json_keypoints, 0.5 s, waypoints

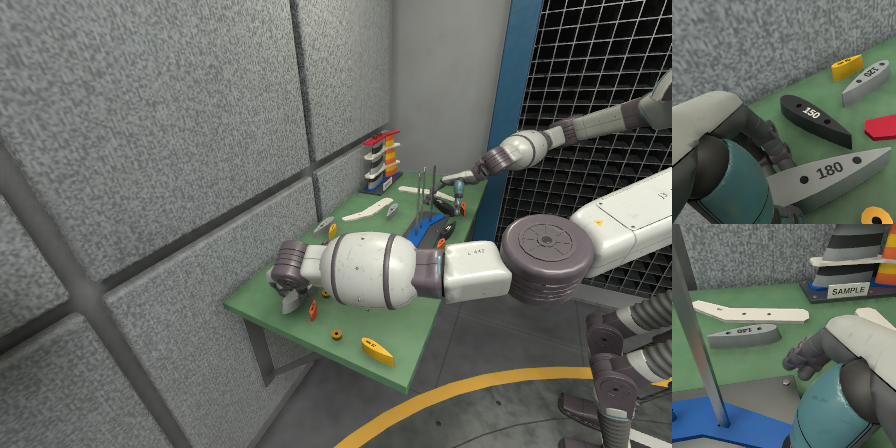R 697 -124 861, 22 46 -86, 90 -43 0, 119, tips 22 -14 152, 34 130 154, 9 130 154. L 935 537 839, -3 -27 -96, -99 12 -1, 31, tips 21 -34 153, 34 -85 155, 9 -85 154. Base. Camera 462 1007 1422, 48 -73 -49, -85 -51 -8
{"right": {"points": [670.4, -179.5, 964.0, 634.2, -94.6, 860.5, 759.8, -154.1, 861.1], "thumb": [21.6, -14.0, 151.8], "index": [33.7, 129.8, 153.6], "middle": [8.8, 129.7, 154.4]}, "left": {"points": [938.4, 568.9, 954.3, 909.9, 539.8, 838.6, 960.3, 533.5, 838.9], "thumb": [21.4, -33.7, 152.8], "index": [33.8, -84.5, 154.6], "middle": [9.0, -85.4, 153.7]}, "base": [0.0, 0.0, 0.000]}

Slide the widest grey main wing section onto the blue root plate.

{"right": {"points": [669.9, -179.6, 964.4, 633.7, -94.8, 860.8, 759.3, -154.2, 861.5], "thumb": [21.4, -14.0, 151.8], "index": [33.6, 129.3, 153.9], "middle": [8.9, 129.9, 154.3]}, "left": {"points": [916.8, 505.3, 1044.7, 896.7, 474.6, 929.1, 931.9, 470.8, 929.4], "thumb": [25.4, -68.3, 140.6], "index": [31.5, -65.7, 149.3], "middle": [8.1, -69.5, 147.8]}, "base": [0.1, -0.1, 0.000]}
